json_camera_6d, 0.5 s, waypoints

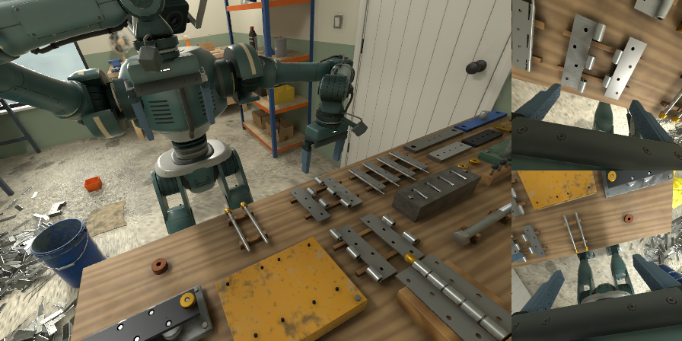R -147 -89 473, 10 82 57, -91 31 -28, 110. L 190 -24 691, 2 82 58, -86 31 -41, 110. Base. Camera 509, -10 -82 -57
{"right": {"position": [-0.147, -0.089, 0.473], "rotation": [0.405, 0.485, -0.775, -0.909, 0.308, -0.283], "gripper": 0.110}, "left": {"position": [0.190, -0.024, 0.691], "rotation": [0.516, 0.487, -0.705, -0.857, 0.309, -0.413], "gripper": 0.110}, "base": [0.000, 0.000, 0.000]}

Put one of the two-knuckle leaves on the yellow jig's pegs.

{"right": {"position": [-0.147, -0.090, 0.472], "rotation": [0.405, 0.485, -0.775, -0.908, 0.308, -0.282], "gripper": 0.110}, "left": {"position": [0.159, -0.008, 0.678], "rotation": [0.398, 0.491, -0.775, -0.911, 0.310, -0.272], "gripper": 0.110}, "base": [0.000, 0.000, 0.000]}
